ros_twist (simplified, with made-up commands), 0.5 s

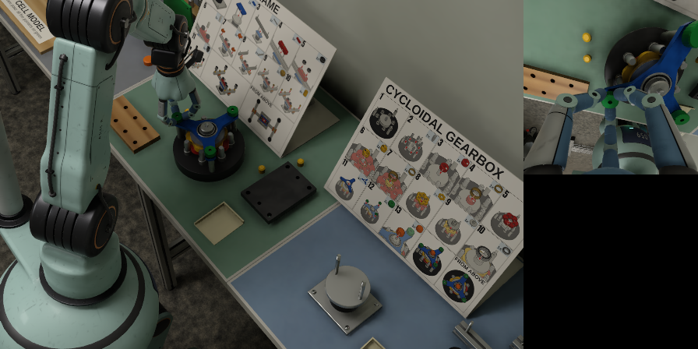R 316 211 106, 0 0 -100, -21 -98 1, 17, tips 0 -16 146, 13 6 145, -17 9 146. Base. Camera -164 -708 1265, 37 46 -81, 78 -62 0

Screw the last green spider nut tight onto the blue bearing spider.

twist: {linear: {x: -0.007, y: 0.002, z: -0.001}, angular: {x: 0.00, y: 0.00, z: 0.00}}
gripper: {position: 0.025}
thumb: {thumb_x: -0.004, thumb_y: -0.064, thumb_z: 0.033}
index: {index_x: 0.078, index_y: -0.001, index_z: 0.043}
middle: {middle_x: -0.059, middle_y: 0.072, middle_z: 0.059}
cmd_vel: {linear: {x: 0.000, y: 0.000}, angular: {z: 0.000}}
